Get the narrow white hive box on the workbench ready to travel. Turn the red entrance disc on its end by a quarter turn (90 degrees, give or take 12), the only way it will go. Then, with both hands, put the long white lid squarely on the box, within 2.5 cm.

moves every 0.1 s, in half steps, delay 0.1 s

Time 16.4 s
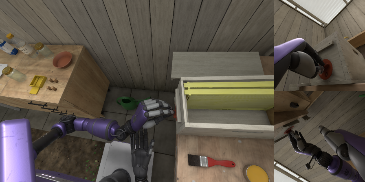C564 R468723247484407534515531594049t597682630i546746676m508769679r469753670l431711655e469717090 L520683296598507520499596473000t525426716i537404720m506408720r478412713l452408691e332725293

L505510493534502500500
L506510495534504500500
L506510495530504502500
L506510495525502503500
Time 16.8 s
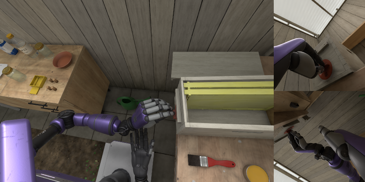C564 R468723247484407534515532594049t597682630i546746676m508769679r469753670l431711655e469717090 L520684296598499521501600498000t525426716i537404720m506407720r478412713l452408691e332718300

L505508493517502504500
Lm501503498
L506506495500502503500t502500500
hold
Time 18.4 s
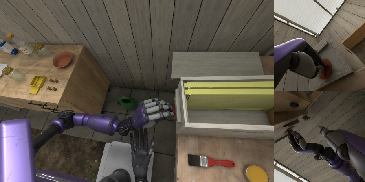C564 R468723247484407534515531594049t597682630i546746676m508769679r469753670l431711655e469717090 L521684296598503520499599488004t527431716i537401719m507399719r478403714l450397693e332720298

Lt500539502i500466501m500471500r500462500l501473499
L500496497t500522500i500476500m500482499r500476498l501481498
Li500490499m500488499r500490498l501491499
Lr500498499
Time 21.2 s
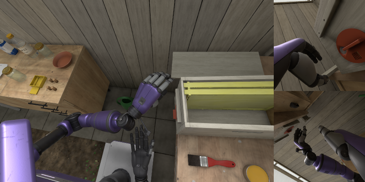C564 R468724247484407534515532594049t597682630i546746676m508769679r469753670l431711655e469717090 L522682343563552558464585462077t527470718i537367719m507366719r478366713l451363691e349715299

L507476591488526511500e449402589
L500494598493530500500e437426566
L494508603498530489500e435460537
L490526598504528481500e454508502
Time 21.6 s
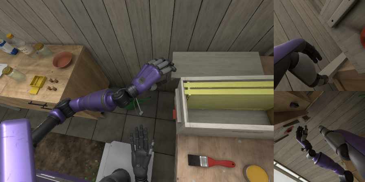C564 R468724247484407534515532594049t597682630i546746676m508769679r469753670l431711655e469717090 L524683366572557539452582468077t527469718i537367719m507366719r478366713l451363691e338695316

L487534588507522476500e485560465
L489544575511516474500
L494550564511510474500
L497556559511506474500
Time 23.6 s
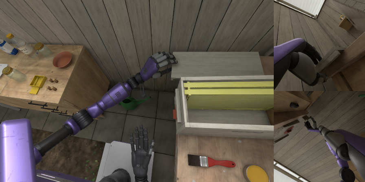C564 R468723247484407534515532594049t597682630i546746676m508769679r469753670l431711655e469717090 L538702391593520531481598492057t527460718i537377719m507376719r478376713l451371691e370710295

L509498494t500495500i500505500m500505500r500505500l501505500e522474511
Lt500495500i500505500m500505500r500505500l501505500e518478510
Lt500495500i500499500m500505500r500504500l500505500
Lt500495500i500499500m500505500r500504500l500505500
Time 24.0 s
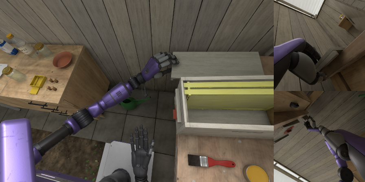C564 R468723247484407534515531594049t597682630i546746676m508769679r469753670l431711655e469717090 L539702391593521531481598491047t526455718i537382719m507382719r478382712l452378691e371709296

Lt500495500m500499500r500504500l500505500
Lt500495500r500504500l500505500
Lt500495500r500499500l500505500
Lt500495500r500499500l500506500
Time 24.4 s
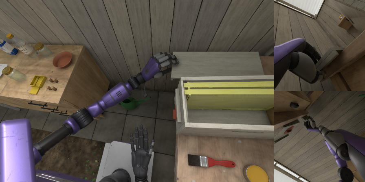C564 R468724247484407534515531594049t597682630i546746676m508769679r469753670l431711655e469717090 L539702391593521531481598492041t527447718i537380719m507381719r478384713l452385691e370709296

Lt500495500l500506500
Lt500495500l500506500
Lt500497499i500502500m500502500l500494500
Lt500491497i500506499m500504499r500502499
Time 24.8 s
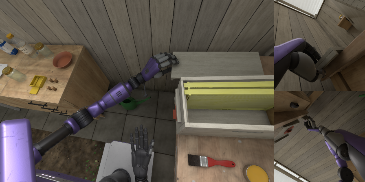C564 R468723247484407534515531594049t597682630i546746676m508769679r469753670l431711655e469717090 L539702391593521531481598492038t527445718i537380720m507381720r478383713l452389691e370709296

Lt501484495i500509498m501506498r501503499
Lt501482495i500509498
Lt501482495i500509498m500506498
L500496497
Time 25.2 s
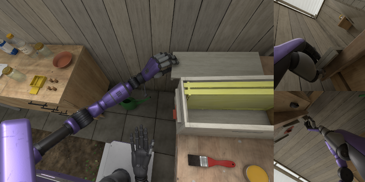C564 R468723247484407534515531594049t597682630i546746676m508769679r469753670l431711655e469717090 L539702391593521531481598492035t527444717i537382719m507382719r478384712l452383691e371709296

L500494497i499509498
hold
hold
L488492499
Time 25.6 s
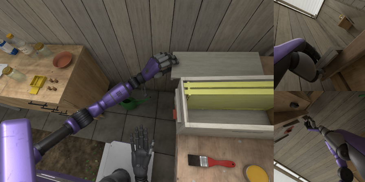C564 R468723247484407534515531594049t597682630i546746676m508769679r469753670l431711655e469717090 L539702391593521531481598492035t527444718i537383719m507382719r479384712l452383691e371709296

L477490498e485492514
L456484501499498502500e456496525
L437480502e433496533
L423476502502500501500e419490538
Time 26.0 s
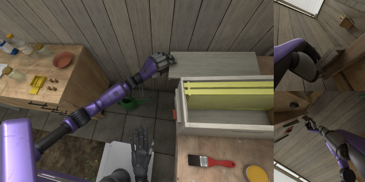C564 R468723247484407534515531594049t597682630i546746676m508769679r469753670l431711655e469717090 L529700392592523533479597491035t526444718i537383719m507383719r479384712l452383691e359711299

L414478503502502501500
L410476503500502500500
L407478500499502502500
L405480499502502501500
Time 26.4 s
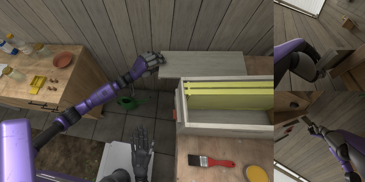C564 R468724247484407534515531594049t597682630i546746676m508769679r469753670l431711655e469717090 L509697393590525534477597491035t526445718i537383719m507383719r479385712l452383691e337714302

L402482500
L401486494500500500500
L402488490
L405488482501498498500
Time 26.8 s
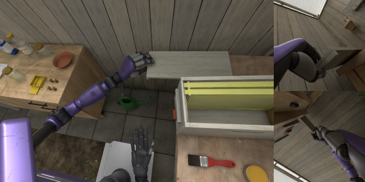C564 R468723247484407533515531594049t597682630i546746676m508769679r469753670l431711655e469717090 L487696392589526536476597491035t526445718i536383719m507383719r479385712l452383691e315717301

L406490478501496498500
L408492467500494497500t502481494r499501500
L410492461500492497500
L417496451501490498500
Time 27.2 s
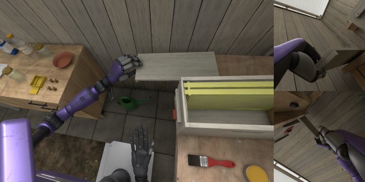C564 R468724247484407533515531594049t597682630i546746676m508769679r469753670l431711655e469717090 L469695387587526542476596489035t526445718i536384719m507383719r478385712l452383691e297725290

L424494441501490498500
L438494432501488498500
L450494428501486496500
L467494433501486496500
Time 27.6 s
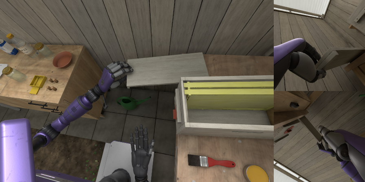C564 R468724247484407533515531594049t597682630i546746676m508769679r469753670l431711655e469717090 L454695374582526550477597487035t526445718i536384719m507383719r478385712l452383691e289738268

L478494441501488498500
L488494458501492498500
L495494472501496498500
hold
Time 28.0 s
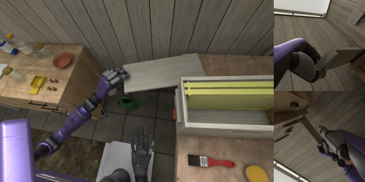C564 R468723247484407533515531594049t597682630i546746676m508769679r469753670l431711655e469717090 L451695365578526557479597486035t526445717i536384719m507383719r478385713l452383691e293746253

L499494494
hold
hold
R501492516
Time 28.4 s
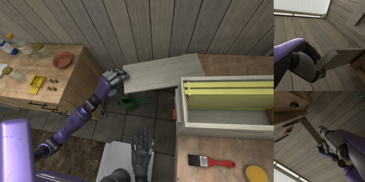C564 R468723248484407534515532594049t597682630i546746676m508769679r469753670l431711655e469717090 L451695365579525556479597486035t526445717i536384719m507383719r478385712l452383691e293746253

R504482537
R506472561500500500500e506538536
R508464579499500502500e509546546
R508460586e508550552
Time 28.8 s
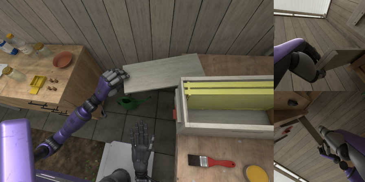C564 R470717263485407533514531594049t597682630i546746676m508769679r469753670l431711655e470724096 L451695365579525556479597486035t526445717i536384719m507383719r478385712l452383691e293746253

R507460588e505550555
R509460587494500501500e505546555
R509458587e506544558
R509458587492500501500e505544562
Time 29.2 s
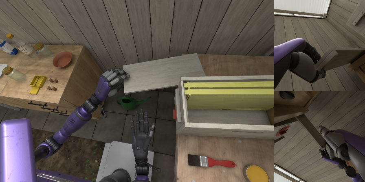C564 R472710280485407533514531594049t597682630i546746676m508769679r469753670l431711655e471734108 L451695365579525556479597486035t526445717i536384719m507383719r478385712l452383691e293746253

R508460589e504544567
R507460588e508544572
R508460586492500501500 Li500507498m500503499r501502500
R509458587
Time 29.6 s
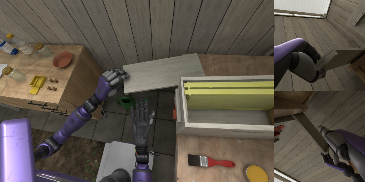C564 R474700303487407534513532594049t597682630i546746676m508769679r469753670l431711655e472743123 L451695365579525556479597486035t526445717i537384719m507383719r478385713l452383691e293746253

R509458587
R509458587493500500500e513538590
R507460588492500501500e516536592
R507460588e512532594
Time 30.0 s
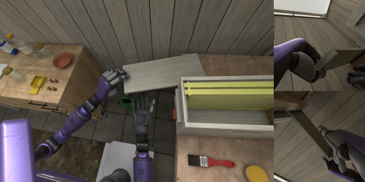C564 R476692323487407535513533593049t597682630i546746676m508769679r469753670l431711655e474751142 L451695365579525556479597486035t527445717i537384719m507383719r478385713l452383691e293746253

R508460586492500501500
R509462585
R508462579
R505464569
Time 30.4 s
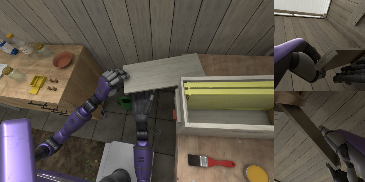C564 R478684341488407536513534593049t597682630i546746676m508769679r469753670l431711655e474755161 L451695365579525556479597486035t527445717i537384719m507383719r478385713l452383691e293746253

R503466558
R502464538
R502464521494500501500 Lt503480495r500503499
R500464507 L500492497
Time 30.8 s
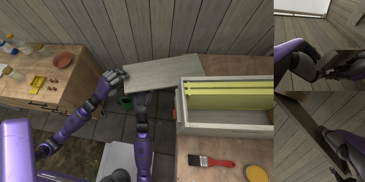C564 R478677349488408537513535593049t597682630i546746676m508769679r469753670l431711655e475756172 L451695365579525556479597486035t527445717i537384719m507383719r478385713l452383691e293746253

R499464502 L500492497
R498464499 L500492497
R500462497i501503495 L501492496
R500458497i502502495 L501488496
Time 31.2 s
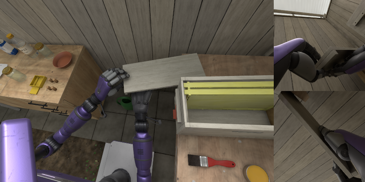C564 R479671350490410542512541591050t597683628i545751670m508769679r469753670l431711655e475756172 L451693365579525556479597487035t527443717i537382719m507382719r478384713l452383691e292746254

R498456496i502502495 L500484497
R497462498i502498500 L500482497
R497470498t500497505i502499500m500500499 L500488497t501485496i500511498m501506499
R497478498i502498500 L500496497
